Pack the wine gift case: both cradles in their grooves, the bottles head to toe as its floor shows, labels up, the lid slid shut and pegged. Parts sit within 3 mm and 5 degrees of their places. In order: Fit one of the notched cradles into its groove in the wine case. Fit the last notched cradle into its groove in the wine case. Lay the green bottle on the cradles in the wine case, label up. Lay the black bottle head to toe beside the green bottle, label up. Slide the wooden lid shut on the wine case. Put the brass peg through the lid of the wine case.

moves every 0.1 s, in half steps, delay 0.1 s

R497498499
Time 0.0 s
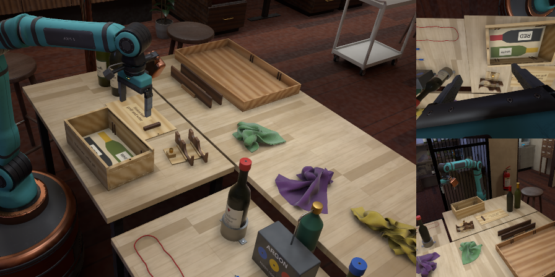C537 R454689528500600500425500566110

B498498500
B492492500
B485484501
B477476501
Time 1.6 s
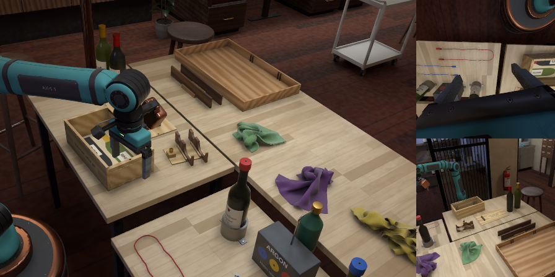C537 R461689454500600500424500565110

B479478501
B486486501
B494493500
hold
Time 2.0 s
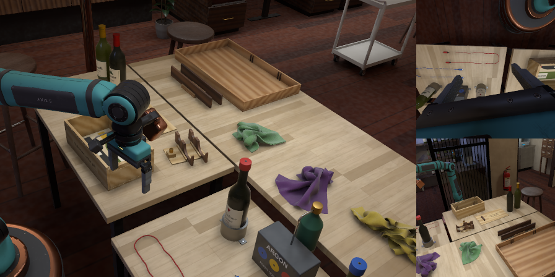C537 R462689443500600500424500565110

hold
hold
hold
hold
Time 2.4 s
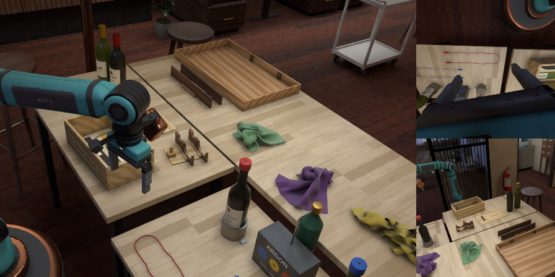C537 R462689443500600500424500565110

hold
R499500510499502498460
R505506526498508494460
R514512550496518483460
R525518574494528473460
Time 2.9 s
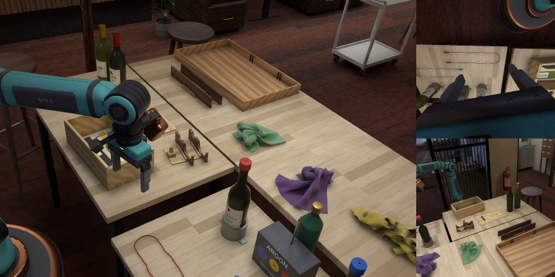C537 R463690445501600499425501566087

R534524598495536460467
R543528615498542453500
R544530624503546447500
R547530628511546445500
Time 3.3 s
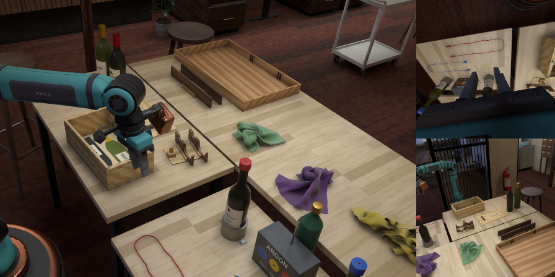C537 R469694460520598494442517579036

R548530629519544442500
R548530629523542441500
R549530631532540443500
R549530631537536447500
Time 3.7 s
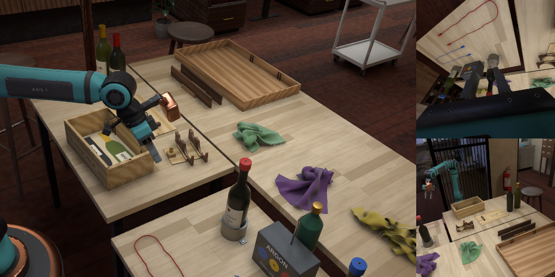C537 R479700485552585492477523594036

R546532630541534461500
R542534631544532476500
R542538631545530489500
R539542630547530495500
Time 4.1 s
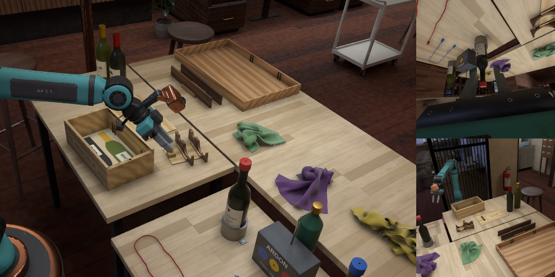C537 R486706504568574497499506600036

R540544629548530499500
R538544629545530503500
R537546627542532516500
R533550625536534529500
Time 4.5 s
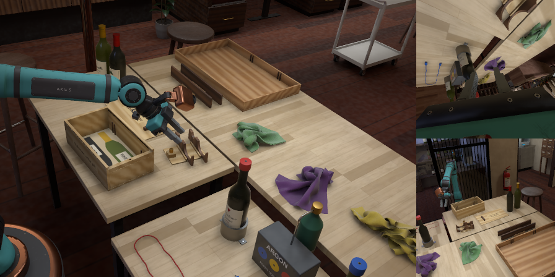C537 R494714527569573504517478596036

R533554622532538541500
R530556621526542550500
R531556619520546552500
R528558618513548552500
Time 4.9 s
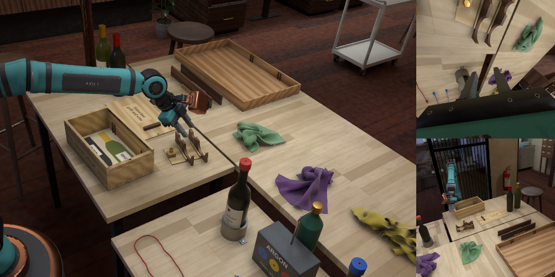C537 R501724551550587506549467581036

R527562612506552549500
R525564606501554548500
R520566592493554543500
R518564574489550538500
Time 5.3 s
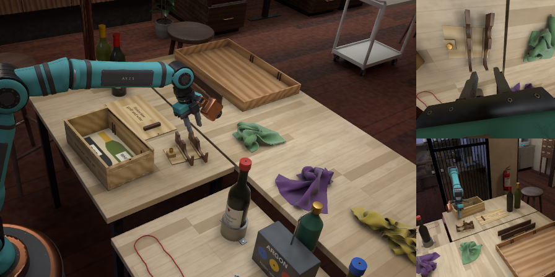C537 R506734569526597499576481562036

R509556547490536528500
R503546522494522516500
R497526507
R496512501
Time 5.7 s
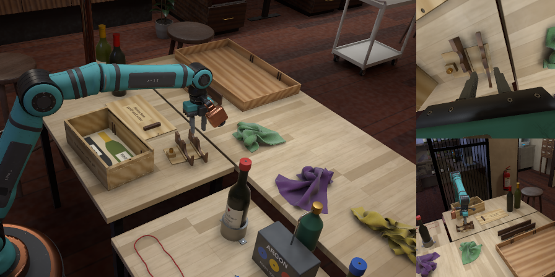C537 R509746579505599489591500541036

hold
R497500499
hold
hold
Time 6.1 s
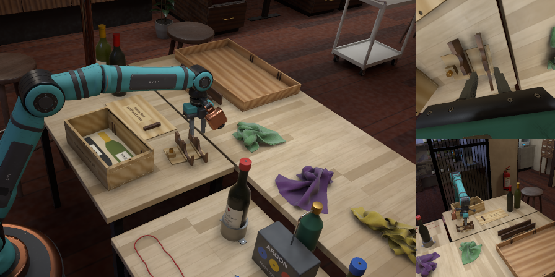C537 R508747579505599489591500541036

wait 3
R497494499
R496492501
hold
hold
